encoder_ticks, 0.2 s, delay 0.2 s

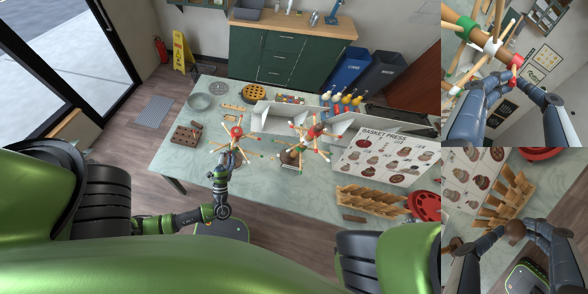R joints 88 25 80 67 -107 70, 269 -756 214, 51 -19 -84, -75 -57 -33, 28, tips 0 -23 145, 12 22 146, -12 22 146. L joints -62 -25 114 -123 -80 -47, 411 33 308, 99 -12 -3, 9 49 87, 3, tips 0 10 145, 12 -11 146, -12 -9 146. Torso joints 729. Base. Camera 97 11 898, 49 10 -86, 20 -98 0
3047,2331,2959,2816,832,2848,28,0,-23,145,12,22,146,-12,22,146,1340,1767,3348,650,1141,1516,3,0,10,145,12,-11,146,-12,-9,146,729,0,0,2048

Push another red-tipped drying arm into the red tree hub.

3047,2331,2960,2816,832,2848,13,0,-2,137,12,6,141,-12,6,141,1357,1777,3320,623,1137,1552,0,0,3,142,12,-5,144,-12,-5,144,729,0,0,2048
